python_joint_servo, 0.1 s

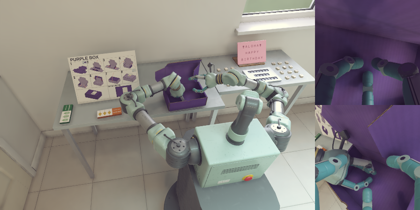R joints 76 40 -64 119 -133 60 -20, 551 -14 942, 52 73 -44, 19 -61 -77, 73, tips 0 -45 147, 36 22 146, -40 22 147. L joints 90 33 -86 104 -125 82 4, 563 63 821, 33 -32 -89, 62 -63 46, 17, tips 0 16 146, 14 -8 147, -15 -8 147. Torso joints 186. Base. Camera -359 354 1724, 69 -10 -72, -16 -99 -2
right.servo_j([1.330, 0.698, -1.114, 2.069, -2.316, 1.039, -0.352])
right.gripper.move(0.073)
right.move_thumb(0.000, -0.045, 0.147)
right.move_index(0.036, 0.022, 0.146)
right.move_middle(-0.040, 0.022, 0.147)
left.servo_j([1.573, 0.580, -1.507, 1.815, -2.189, 1.426, 0.068])
left.gripper.move(0.017)
left.move_thumb(0.000, 0.016, 0.146)
left.move_index(0.014, -0.008, 0.147)
left.move_middle(-0.015, -0.008, 0.147)
torso.move(0.186)
base.move(0.000, 0.000, 0.000)

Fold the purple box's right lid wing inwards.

right.servo_j([1.360, 0.563, -1.157, 2.020, -2.622, 1.186, -0.136])
right.gripper.move(0.071)
right.move_index(0.034, 0.020, 0.146)
right.move_middle(-0.039, 0.023, 0.147)
left.servo_j([1.560, 0.577, -1.513, 1.809, -2.189, 1.422, 0.068])
left.gripper.move(0.037)
left.move_thumb(0.000, 0.017, 0.147)
left.move_index(0.024, -0.016, 0.151)
left.move_middle(-0.029, -0.018, 0.151)
